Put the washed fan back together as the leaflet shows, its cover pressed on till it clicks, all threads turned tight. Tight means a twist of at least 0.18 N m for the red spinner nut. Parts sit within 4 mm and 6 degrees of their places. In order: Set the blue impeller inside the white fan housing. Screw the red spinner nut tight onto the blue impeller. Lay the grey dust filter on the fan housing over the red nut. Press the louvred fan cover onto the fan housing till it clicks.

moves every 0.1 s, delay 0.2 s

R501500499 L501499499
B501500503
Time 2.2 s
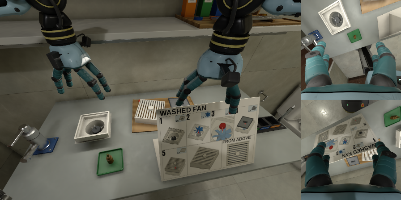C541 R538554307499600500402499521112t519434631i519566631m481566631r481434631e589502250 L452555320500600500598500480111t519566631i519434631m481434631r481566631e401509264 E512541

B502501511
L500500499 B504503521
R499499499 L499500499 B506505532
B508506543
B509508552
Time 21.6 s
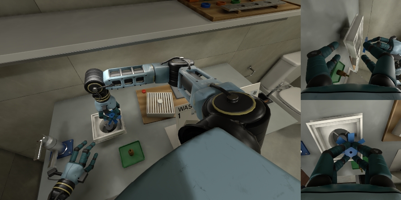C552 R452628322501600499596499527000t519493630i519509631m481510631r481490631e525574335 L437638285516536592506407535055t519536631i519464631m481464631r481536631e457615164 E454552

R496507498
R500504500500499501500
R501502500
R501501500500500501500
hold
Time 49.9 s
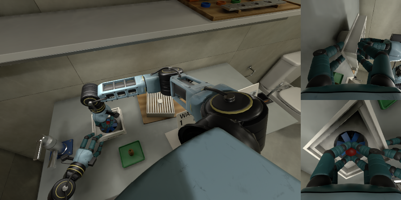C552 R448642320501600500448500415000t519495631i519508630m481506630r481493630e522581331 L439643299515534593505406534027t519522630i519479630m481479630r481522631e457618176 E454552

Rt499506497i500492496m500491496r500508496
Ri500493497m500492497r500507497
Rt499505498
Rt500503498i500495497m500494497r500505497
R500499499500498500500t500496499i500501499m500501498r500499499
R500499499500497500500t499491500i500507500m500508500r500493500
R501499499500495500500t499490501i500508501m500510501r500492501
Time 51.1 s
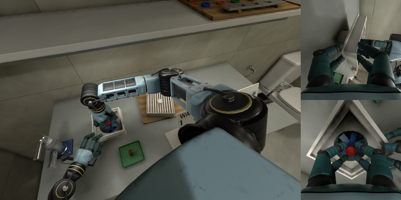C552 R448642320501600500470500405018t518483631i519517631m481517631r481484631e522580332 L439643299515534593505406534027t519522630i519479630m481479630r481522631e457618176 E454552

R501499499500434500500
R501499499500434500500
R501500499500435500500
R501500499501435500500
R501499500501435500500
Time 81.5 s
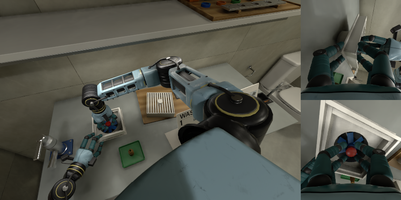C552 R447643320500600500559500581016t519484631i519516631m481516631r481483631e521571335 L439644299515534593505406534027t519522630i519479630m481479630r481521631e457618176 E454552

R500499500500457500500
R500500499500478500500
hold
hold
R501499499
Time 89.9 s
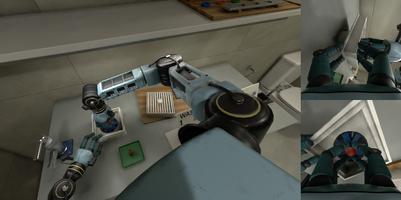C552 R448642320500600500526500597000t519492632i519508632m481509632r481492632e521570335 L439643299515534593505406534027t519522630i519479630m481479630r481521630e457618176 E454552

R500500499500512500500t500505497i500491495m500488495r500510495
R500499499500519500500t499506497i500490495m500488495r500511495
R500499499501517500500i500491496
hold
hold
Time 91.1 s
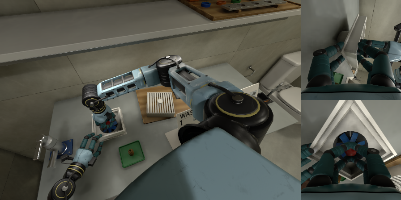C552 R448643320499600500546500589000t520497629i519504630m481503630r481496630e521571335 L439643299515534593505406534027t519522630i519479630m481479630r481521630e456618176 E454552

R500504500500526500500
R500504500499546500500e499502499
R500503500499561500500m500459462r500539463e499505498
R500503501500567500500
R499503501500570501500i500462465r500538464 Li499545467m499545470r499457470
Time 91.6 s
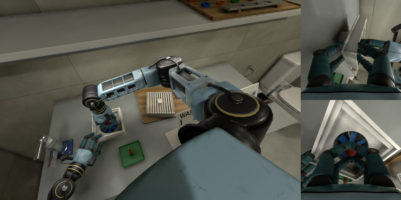C552 R448643320500600500573500569000t520495629i519503629m481505631r481498629e521571335 L438643300515534593505406534027t519522630i519479630m481479630r481520630e456618177 E454552

R499503502500572501500 Lt500468483i500544470m500544470r500457471
R498503503500573501500m500458461
R497503504500575501500r500536465
R496503505500576501500m500456460r500535466
R495503506499578502500t499526481i500460464
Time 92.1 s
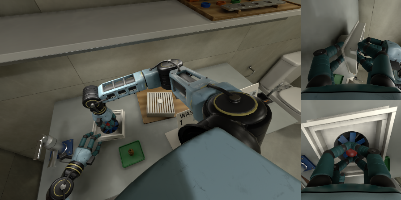C552 R449643319501600501598499481000t520497629i519504629m481508632r481502628e522575334 L437643301515534593506406533026t518522630i519479631m481479630r481518629e455619178 E454552

R494504507499579504500t499523483m500453458r500531468
R498504503498576503500m500449455r500526473 Lt500470486m500545469r500461473
R499503499499572502500i500459463r500524476 Li500546467m500546468
R499502496499570502500
R498503494500568501500
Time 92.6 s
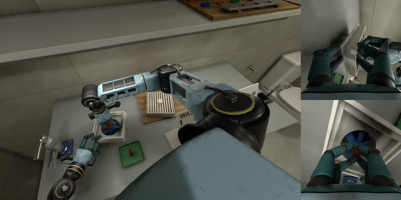C552 R448643321501600501529500404000t520499627i519505630m481513634r481509623e522579332 L438643299514535593505406534026t519521628i519478631m481478631r481515629e457618176 E454552

R498503493499564501500t499527481 Li500545469r500464475
R497504493499545501500i500463465r500526475 Lm500545470r500463474
Rt499529481i500468469m500451459r500524478
Rt499525486i500475479m500457469r500518485
Rt499520490i500484487m500465478r500511492
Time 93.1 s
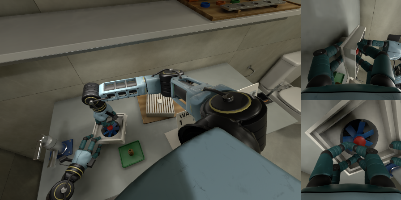C552 R448643322501600500443501418000t520490630i519498628m481514634r481508623e523582331 L438643298514535593506406535026t519521628i519478631m481478631r481514629e456618175 E454552

Rt499514494i500493493m500473486r500503497
R497504493t499511496i500498497m500479490r500499500
R499501496t499504498i500507500m500488494r500492502
R502496500501501501500t500493500i500523505m500505498r500480504e503495503
R502491501t500485501i500532507m500517500r500472505
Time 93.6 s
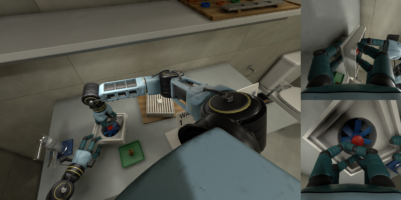C552 R448643322501600500442500418000t519487631i519495624m481511633r481502625e523582331 L438643298514535593506406534026t519521628i519478631m481478631r481514629e457618176 E454552

R501486499500501501500t500485501i500535508m500518501r500476503
R500485498t500491501i500532507r500486502
R500484498t500498500i500526504m500505500
R498483497i500506501r500498501
R498485495t500502500i500496500m500499500r500500501
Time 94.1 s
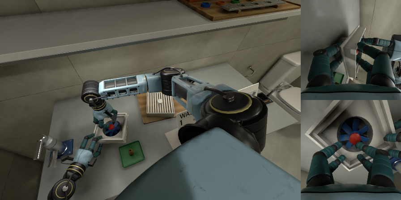C552 R448638322500600500441500419040t519472632i519529631m481526632r481475630e524580332 L439644299515535593506406534026t519521628i519478631m481478631r481514629e457618176 E454552

R498490495t500502499i500492499m500499499 L501499499500499500500
R498494496500496500500i500493499r500501500 L501499499500498500500
R498497497500477500500i500496500m500499499r500501500 L501499499500497499500
R499499498500455500500 L501499500500495499500
R500499499500440500500i500498500 L501500500500493500500
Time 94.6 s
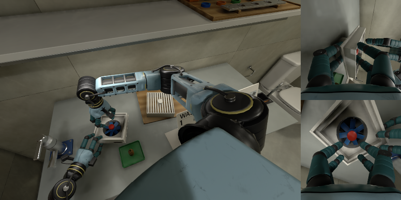C552 R447633320500600500444500417036t519474631i519527631m481525632r481474631e522578332 L439644299514535593505406534026t519521628i519478631m481478631r481514629e458618176 E454552

R501500499500434500500t500501500i500499500 L501500500500492500500
R501499499501433500500i500499500r500501500 L502500500500491500500
R501500499501433500500i500499500 L502499500500491499500
R501499499500433500500 L502499500500490499500
R501500499500433500500 L502500500500490500500
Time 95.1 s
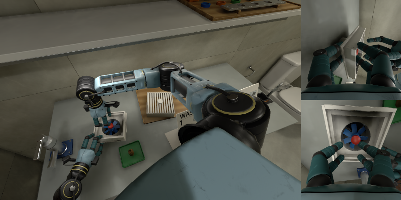C552 R447633320500600500533500406034t519475631i519525631m481525631r481475631e522575334 L439644299504535594502406535026t519521628i519478631m481478631r481514629e467618177 E454552

R500499499500433500500 L502500500500490500500
R500499499501433500500 L502500500500491500500
R500499499501433500500 L502499500500492499500
R500500499500433500500 L501499500500493499500
R501500499500433500500 L501500500500495500500
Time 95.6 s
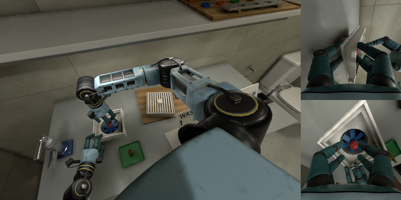C552 R447633320500600500598500481033t519475631i519525631m481525631r481476631e521571335 L440644300490535593497406535026t519521628i519478631m481478631r481514629e478616180 E454552

R500499499500433500500 L501500500500496500500e507499503
R500499499501433500500 Le502500501
R500499499501433500500
R500499499500433500500
R501500499500437499500
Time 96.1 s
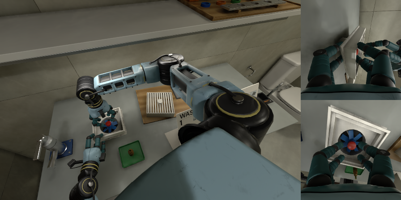C552 R447633320500600500566500575033t519475631i519524631m481525631r481476631e521568336 L440643300484535592494406534026t519521628i519478631m481478631r481514629e482615181 E454552

R500499499500457500500
R500500498500479500500
R500499499500494500500
hold
hold
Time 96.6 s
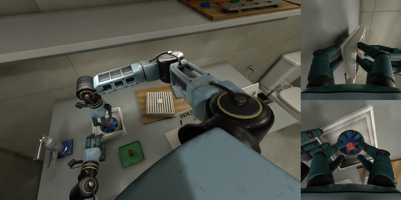C552 R447633320500600500502500600033t519475631i519524631m481525631r481476631e521567336 L440643300484535592494406534026t519521628i519478631m481478631r481514629e481615181 E454552

R502506499t500504500i500496500m500494499r500504500
R503513498m500494499
R504517498t500505500i500496500m500495500
R503517498t500504500i500496500m500496500r500504500
R502515499t500504500i500496500
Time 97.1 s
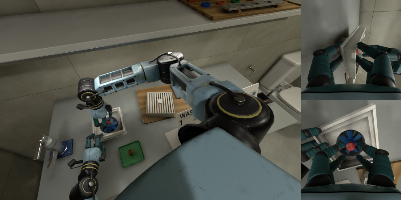C552 R448637320500600500502500600025t519480631i519521631m481520631r481479631e521568336 L440643300484535592494406534026t519521628i519478631m481478631r481514629e481615181 E454552

R501513499t499500500i500499500m500500501r500501500
R501509499t500503499i500495499m500495499r500504499
R500505499t500501500i500499500m500499500r500502500
Rt500503499i500496499m500496498r500503499
Rt500505498i500492497m500492497r500507498
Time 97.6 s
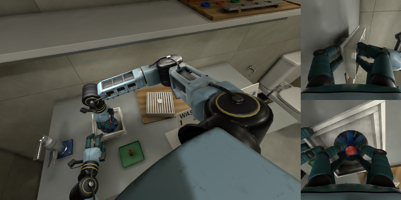C552 R448642320500600500502500600016t519484630i519516630m481516631r481483630e521570335 L440643300484535592494406534026t519521628i519478631m481478631r481514629e481615181 E454552

Rt500501500i500499500m500498500r500501500
Rt500502500i500496499m500495499r500504499
Rt500497502i500504502m500505502r500497502
Rt500502502i500499502m500499502r500501502
R500500499500501500500t500503501i500498502m500499502
R500500499500502500500t500505500m500496501r500504501
Rt500506500i500495500m500495500r500505500
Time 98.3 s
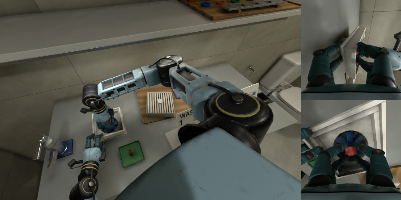C552 R448642320500600500502500600009t519487632i519513631m481512631r481486631e521571335 L440643300484535592494406534026t519521628i519478631m481478631r481514629e481615181 E454552

R500499499t500506500i500494500m500494500r500506500
Rt500506500i500499500m500494500r500506500
Rt500503499i500498499m500497499
R500499499500501500500t500505497i500493497m500494497r500505497
R500500499500506500500t500507496i500488495m500490495r500509495
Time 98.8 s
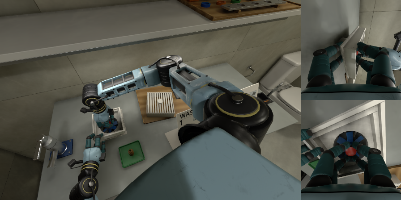C552 R448642320500600500504500600001t519492632i519510632m481508632r481492632e521571335 L440643300484535592495406534026t519521628i519478631m481478631r481514629e481615181 E454552

R500499499500526500500i500489495m500490495
R501499499500547500500t500507497m500490495
R501499499500561501500i500491496
R501499498500566501500i500491496m500489495r500508496
R500498498500567500500i500494498m500492497r500504498
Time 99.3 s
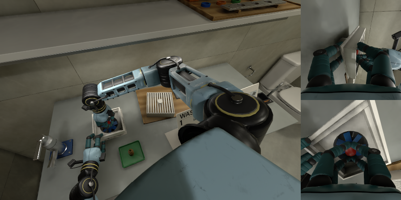C552 R448643320500600499549500587000t519495630i519504629m481505630r481497629e521572334 L440643300485535593494406534026t519521628i519478631m481479631r481514629e482615181 E454552

R500498498500564500500t499507497i500493497m500489495r500504498
R499499498500545500500t499508497i500495498m500487494r500505498
R500500499500523500500t499510496i500494497m500486493r500505498
Rt499511495
Rm500483492
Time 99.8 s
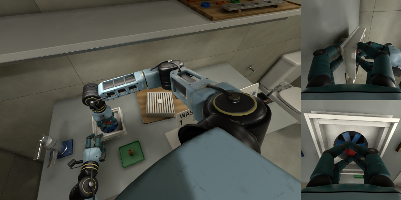C552 R448642320500600500596500528000t519492632i519499628m481509632r481501627e522575334 L440644300484535593495406534026t519521628i519478631m481478631r481514629e481615181 E454552

Rm500483492
R501502499t500516493i500490495m500478489r500508496
R501505499500501500500t500525485i500477484m500464476r500521485
R501507499500502500500t500534475i500466469m500454459r500532471
R501508499500503500500t499535475m500454458r500532470
R501507499500506499500t499534475m500454458
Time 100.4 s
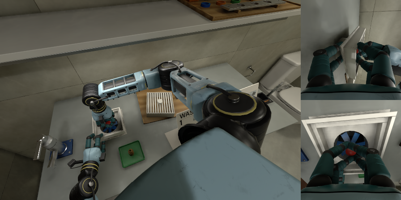C552 R448642321499600500597501523000t519492632i519499627m481509632r481502626e522575334 L440644300484535593495406534026t519521628i519478631m481478631r481514629e481615181 E454552

R500507499500522499500
R500506499500540499500
R501506499500553500500r500530472
R501506499500558500500e502506498
R502506499500560500500t500532477r500530473
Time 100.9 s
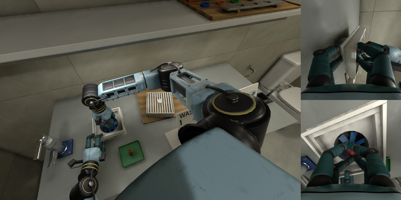C552 R447642321500600500598500482000t519494631i519497626m481510633r481503625e522577334 L440644301484535593495406534026t519521628i519478631m481478631r481514629e481615181 E454552

R502506499500557500500
R502507498499539499500
R501507499499520500500
Ri500469472
Rt499534476
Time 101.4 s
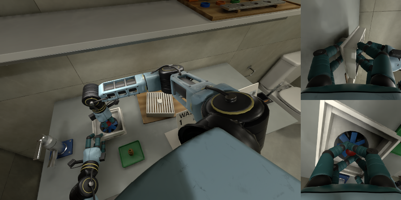C552 R447642321500600500563500423000t519492631i519497625m481510633r481504625e522578333 L439643301484535593495406534026t519521628i519478631m481478631r481514629e481615181 E454552

R501506499500500499500
hold
hold
R501506499500511500500
R501506499500522500500
R501506499500530500500
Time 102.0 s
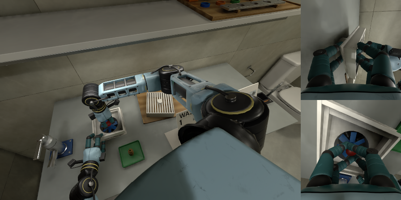C552 R447642321500600500562500421000t519491632i519497625m481510633r481504625e522579333 L440643301484535593495406534026t519521628i519478631m481478631r481514629e481615181 E454552

R501506498500530499500
R502506497500521499500t500535475 Lt500470485
R501506498
hold
hold
